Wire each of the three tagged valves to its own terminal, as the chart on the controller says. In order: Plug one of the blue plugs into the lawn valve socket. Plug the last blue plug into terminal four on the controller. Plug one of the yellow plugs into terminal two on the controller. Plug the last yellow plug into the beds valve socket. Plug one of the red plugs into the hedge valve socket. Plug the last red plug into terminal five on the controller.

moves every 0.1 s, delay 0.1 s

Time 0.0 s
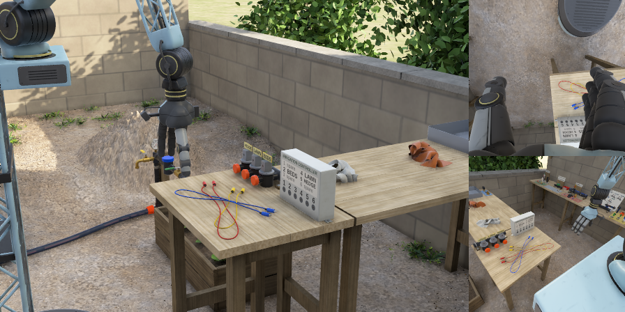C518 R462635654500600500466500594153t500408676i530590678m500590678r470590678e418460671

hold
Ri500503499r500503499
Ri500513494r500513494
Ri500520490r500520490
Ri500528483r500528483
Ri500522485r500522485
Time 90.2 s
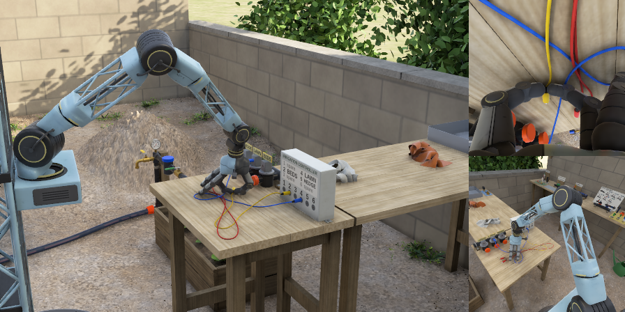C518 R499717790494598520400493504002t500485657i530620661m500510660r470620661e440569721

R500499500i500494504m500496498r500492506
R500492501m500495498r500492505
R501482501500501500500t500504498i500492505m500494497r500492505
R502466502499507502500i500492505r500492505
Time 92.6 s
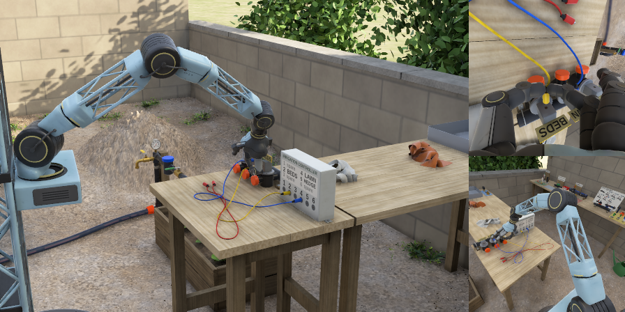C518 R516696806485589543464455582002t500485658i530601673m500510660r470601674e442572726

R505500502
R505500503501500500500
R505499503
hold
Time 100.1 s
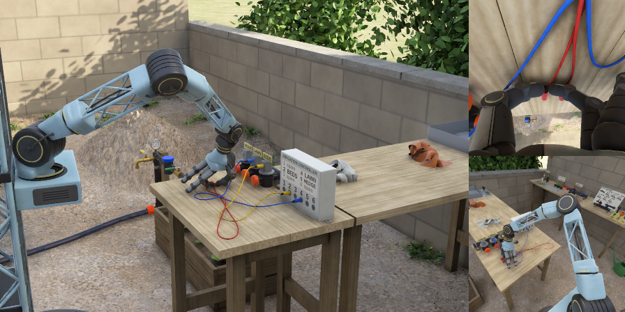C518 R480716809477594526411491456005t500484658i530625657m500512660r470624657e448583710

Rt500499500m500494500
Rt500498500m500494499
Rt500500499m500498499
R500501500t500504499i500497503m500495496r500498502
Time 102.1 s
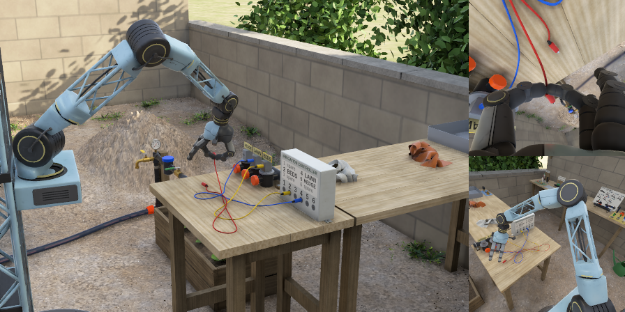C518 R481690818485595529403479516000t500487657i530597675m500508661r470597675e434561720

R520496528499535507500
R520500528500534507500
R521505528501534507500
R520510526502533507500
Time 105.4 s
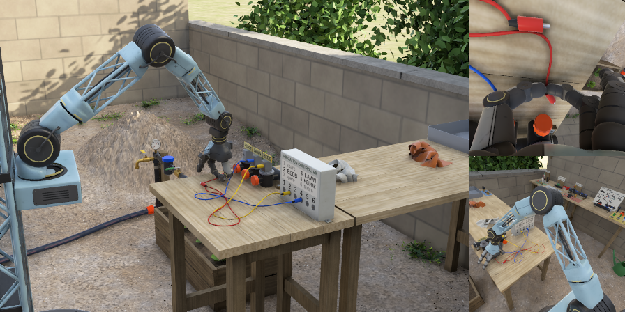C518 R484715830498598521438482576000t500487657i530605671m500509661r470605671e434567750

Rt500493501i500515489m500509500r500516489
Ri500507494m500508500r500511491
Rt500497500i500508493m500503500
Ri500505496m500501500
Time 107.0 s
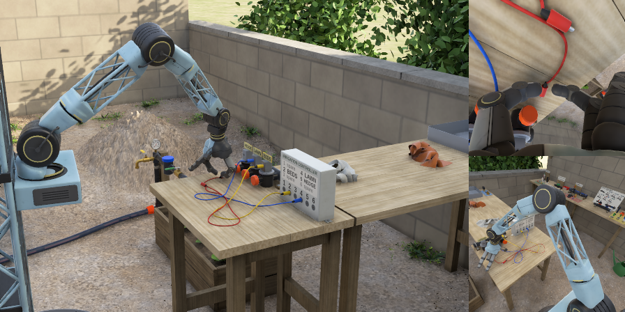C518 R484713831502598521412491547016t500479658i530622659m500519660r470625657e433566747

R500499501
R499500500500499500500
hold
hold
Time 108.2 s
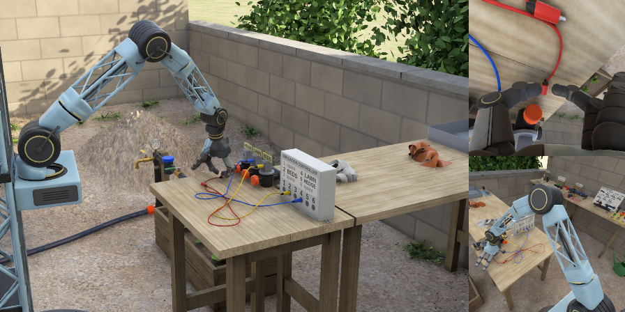C518 R485713832507598520423493563016t500479658i530622659m500519660r470625657e430564752

R501506499500501500500
R500506500
R499506500
R499505500
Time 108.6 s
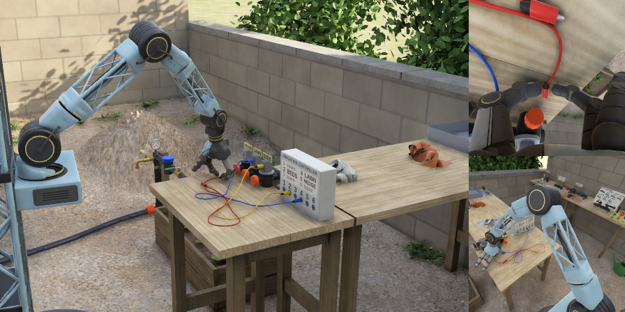C518 R485715833508598520424493565016t500479658i530622659m500519660r470625657e430564754

R500506500
R500506500
R500499500
Rt500499502
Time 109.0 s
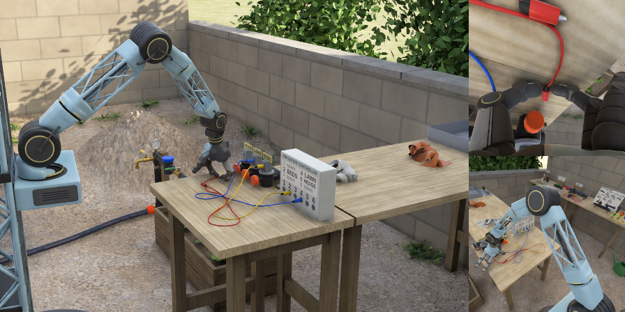C518 R485717832508598520424493565016t500480656i530622659m500519660r470625657e430565755

hold
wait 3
R500501500t500501500i500502498m500499500
Rt500505500m500495500
hold
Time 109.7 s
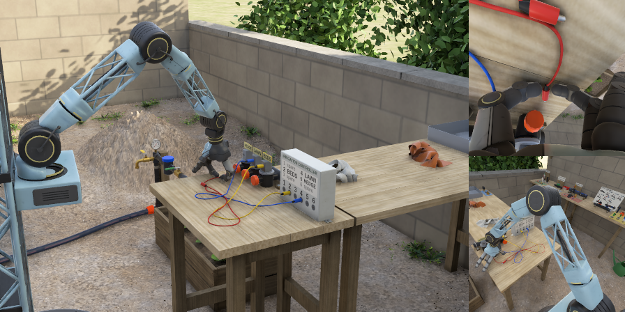C518 R485716832508598520424493565016t500479658i530622659m500518660r470625657e430565755

Ri500503497m500495500
Rt500504500m500495500
R500501500m500495500
Rt500500499m500497498r500499501
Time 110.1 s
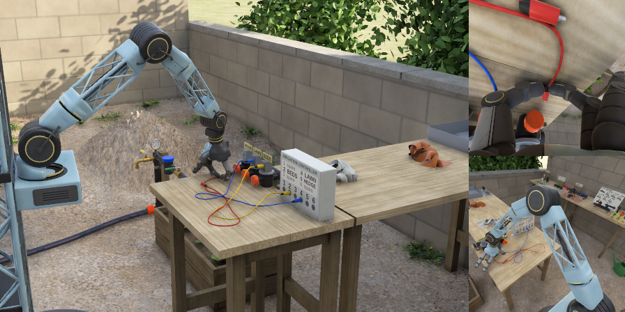C518 R485716832508598520424493565006t500484658i530621660m500513660r470625657e430565755

Rt500503498i500501499m500493496r500495504
Rt500506497i500497503m500490494r500493506
Ri500493505m500490495r500492506
R500499500i500492506r500492506
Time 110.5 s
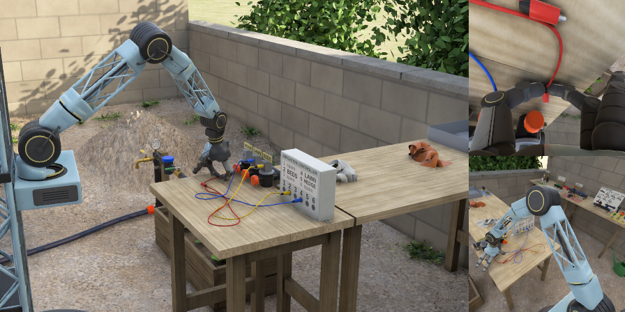C518 R485717832508598520424493565004t500484657i530619662m500511660r470620661e430565755

R500493501501501501500t500505498i500492506m500492496r500492506
R502485502501504503500t500504498i500492505r500492505
R506471504502510507500t500502499m500496498r500492505
R511461507503516511500i500498501r500492505
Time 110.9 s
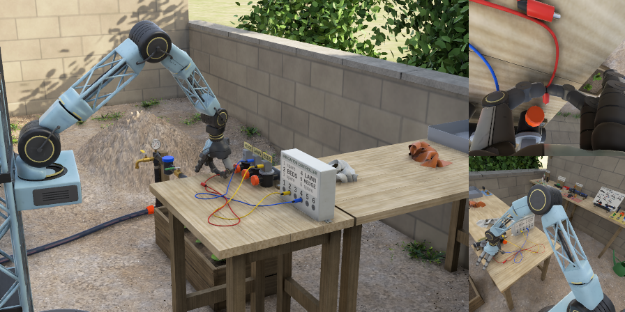C518 R485714833507598521426491567002t500485657i530610669m500511660r470611667e430564753

R515456510505521514500i500497502m500495498r500494504
R517459512507523516500t500503499i500495503m500494497r500493504
R519473513508521515500t500504498i500495503m500493496r500492504
R519489511508518512500t500505498m500492496
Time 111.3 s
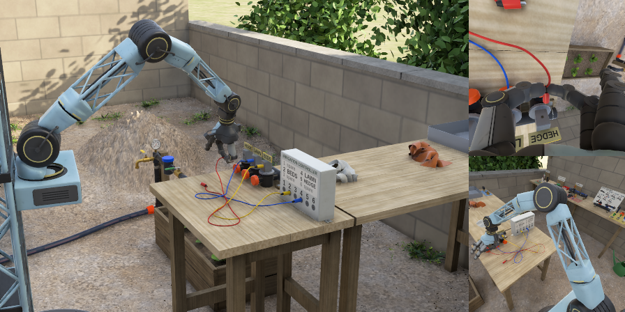C518 R490696837495596527450474583003t500485658i530605672m500511660r470603672e431563747

R514502508506511507500t500505497i500497501m500491495r500495502
R508507505t500506497m500490495r500497502
R503506502501501500500i500497501
Ri500496502
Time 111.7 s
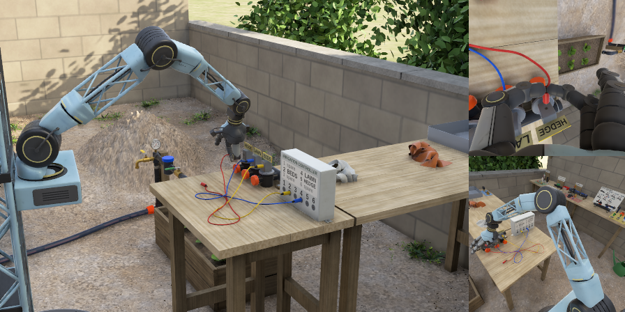C518 R496695841489593535469463587002t500485658i530600674m500510660r470596676e436569745

R500500500i500495502m500492495r500499500
Rt500503499m500494497r500499500
Ri500501500m500495498r500502499
Ri500504498r500505498
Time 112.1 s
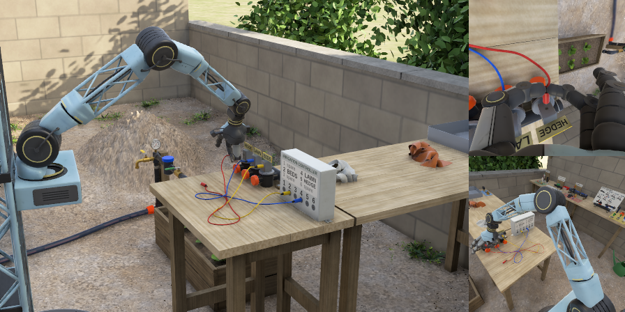C518 R496696841490593536469463588002t500485658i530595676m500510660r470595676e436569745

Ri500505497m500495497r500506497
R502500501i500504498
R504500502500500501500
R505500503i500502499r500502499
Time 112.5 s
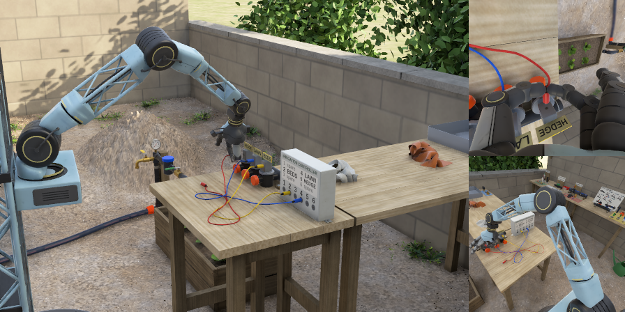C518 R497696841490593536469463588002t500485658i530601673m500510661r470600674e436569745

R505500503
R505500503
R506500502
R505500502
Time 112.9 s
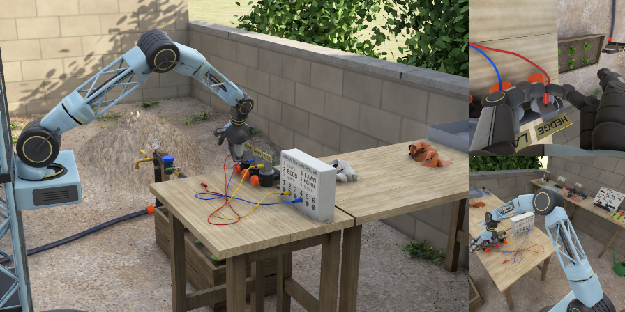C518 R499696843489593536469463588002t500485658i530602673m500510661r470602673e438571746

R504499501
R504499500
R505500500
R506500502t500504498m500494497
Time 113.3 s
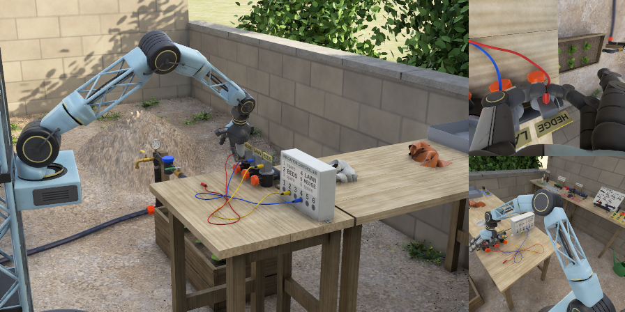C518 R501695843489593536469463588002t500485658i530602673m500510661r470602673e438572746

R506500503i500498501m500493496r500497501
R507500503t500505497i500496502m500492495r500496502
R509500503t500506497i500495503m500491495r500495502
R510500504i500495502m500490495r500496502
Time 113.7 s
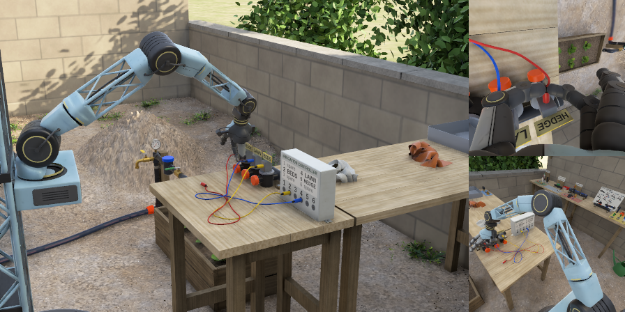C518 R501696844489593535469463588002t500485658i530600674m500510660r470599674e439574747

R510499504m500490494
R500500500500500500500i500498501r500498501
R500500500
hold
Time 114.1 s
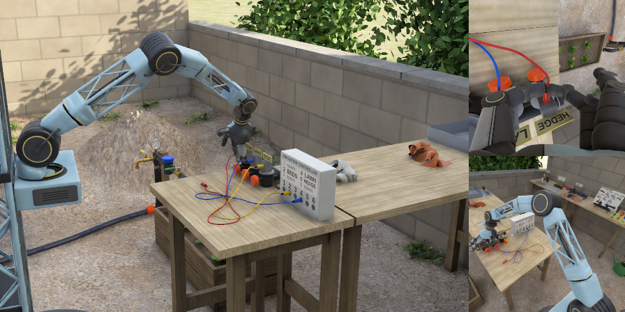C518 R502696844489593536469463588002t500485658i530595676m500510660r470596676e439574747

hold
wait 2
R500498499
R499498499
R499499499
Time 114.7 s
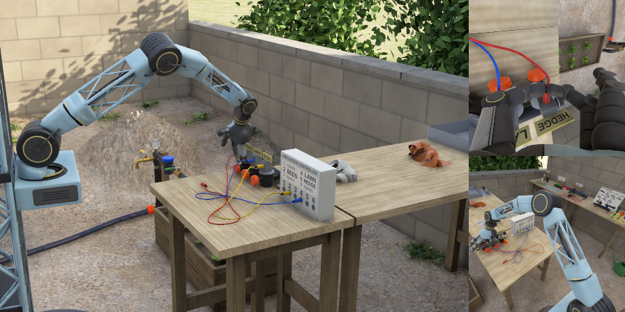C518 R502696844489593535469463588002t500485658i530595676m500510660r470595676e439574747

hold
hold
Ri500502499m500491495r500502499
Rt500501498i500514493m500498497r500513493
R500499500t500496500i500517491m500506499r500521488
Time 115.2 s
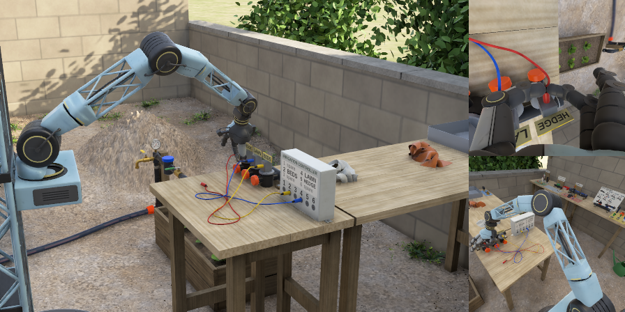C518 R502696844488593535469463588002t500485658i530596676m500510661r470596675e439574747

Rt500494500i500520487m500508500r500523486
Rt500494500i500514490m500508500r500518487
Ri500512490
Rt500498500i500509493m500502500r500504496
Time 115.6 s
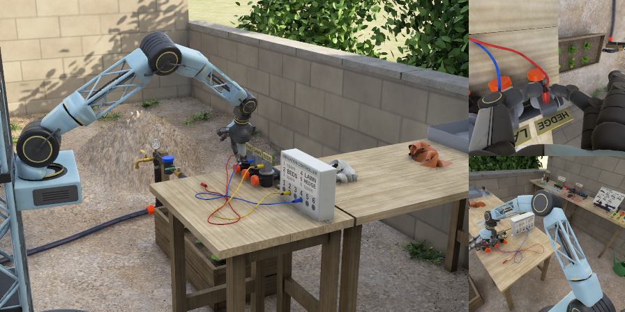C518 R502695844488593535469463588015t500480658i530618663m500518660r470622660e439574747

Rr500504496
R499499499
R497494498r500503497
R494486495500498499500
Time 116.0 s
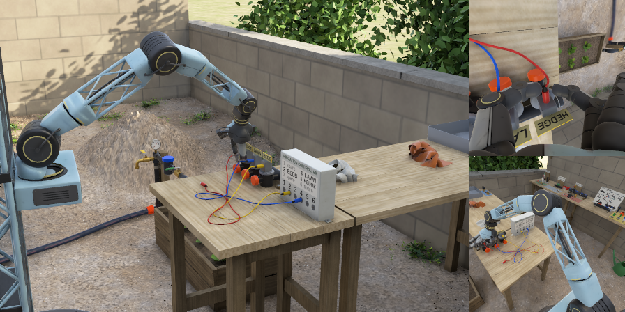C518 R502695843488593535469463588017t500479658i530625657m500519660r470621660e439573747

R487479489499488498500t500501500
R481477483498478497500r500503497
R479482479497470495500
R479489477497466494500r500503497
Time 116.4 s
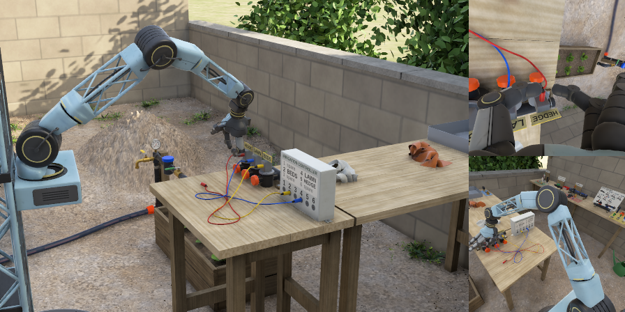C518 R496687838485594531450466579017t500479658i530625657m500519660r470619662e436568743

R479496477498465494500r500503497
R479501476499465494500r500503497
R480505475499464494500r500503497
R481508476500464493500
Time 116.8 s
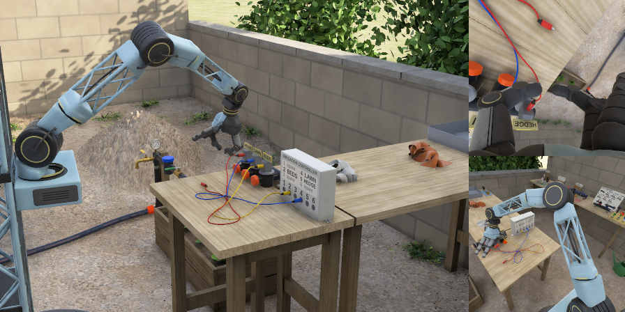C518 R487686828482596521414474544017t500479658i530625657m500519660r470617664e434564736

R481512477501464494500
R481515477502465494500
R483519476503465495500
R484521477504465495500
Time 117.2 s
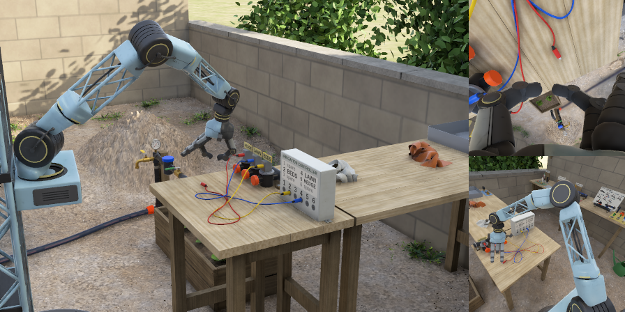C518 R479691817483598513402483494017t500479658i530625657m500519660r470616665e434563728

R485526479505466496500r500506495
R486529481505468497500
R489532485504474498500
R492531490503481498500r500505496
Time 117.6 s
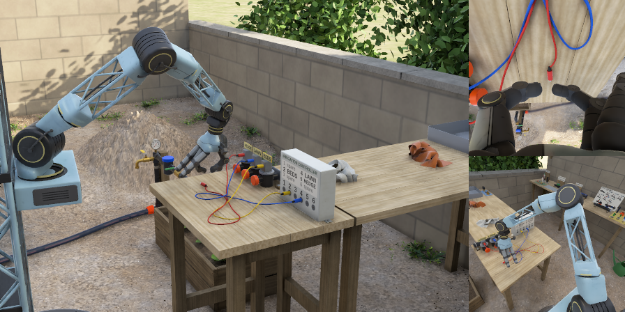C518 R473703808482598512416491447017t500479658i530625657m500519660r470618663e438567719

R495525495502490499500r500505496
R498516497r500505496
R500507499500500500500r500504496
R500502500
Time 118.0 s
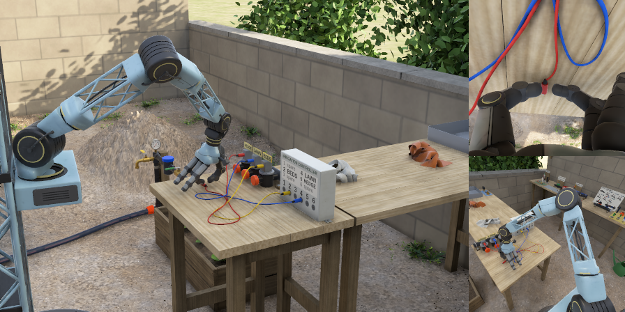C518 R472712806481598512423493436017t500479658i530625657m500519660r470623659e443573716

Rr500503497
hold
Rr500503497
R500501500500502500500r500504496
R501503500500503500500
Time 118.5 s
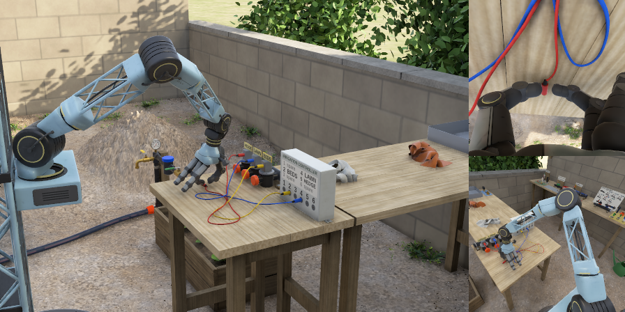C518 R472712806481598512423493436017t500479658i530625657m500519660r470622660e443574716

R501504500
R500505500
R499506500
R499506500
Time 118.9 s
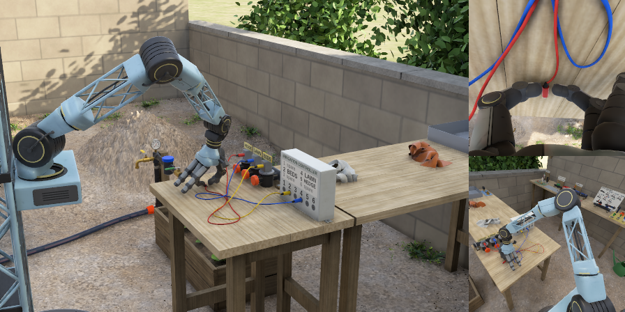C518 R472714806482598512422493438017t500479658i530625657m500519660r470621660e443574717

R500506500
R500505500
R500505500
R500500500
